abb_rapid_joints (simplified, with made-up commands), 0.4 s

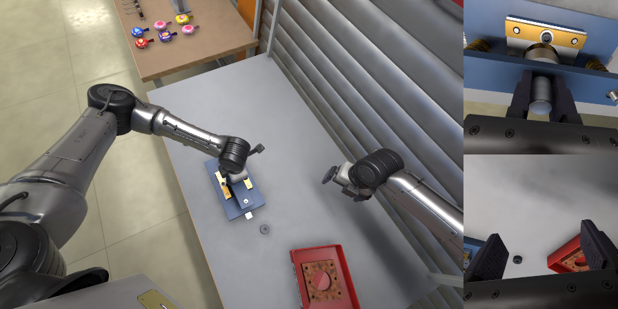R joints 76 34 -100 90 78 -73 59, 540 -166 169, 0 0 -100, 0 -100 0, 94. L joints 61 40 -95 112 60 -77 44, 404 149 116, -1 0 -100, -54 -84 0, 25. Torso joints 452. Base. Head 33 66. Camera 209 32 798, 34 22 -91, 54 -84 0
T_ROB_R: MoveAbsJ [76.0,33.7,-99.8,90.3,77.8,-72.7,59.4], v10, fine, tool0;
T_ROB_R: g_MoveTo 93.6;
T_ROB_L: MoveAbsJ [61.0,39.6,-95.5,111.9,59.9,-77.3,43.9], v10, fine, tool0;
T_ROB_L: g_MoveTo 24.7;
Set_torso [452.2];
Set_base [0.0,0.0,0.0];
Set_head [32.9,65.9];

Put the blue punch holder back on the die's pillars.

T_ROB_R: MoveAbsJ [75.9,33.7,-99.8,90.3,77.7,-72.7,59.4], v10, fine, tool0;
T_ROB_L: MoveAbsJ [60.9,39.6,-95.4,111.8,59.8,-77.2,43.8], v10, fine, tool0;
T_ROB_L: g_MoveTo 39.7;
Set_head [32.8,65.9];
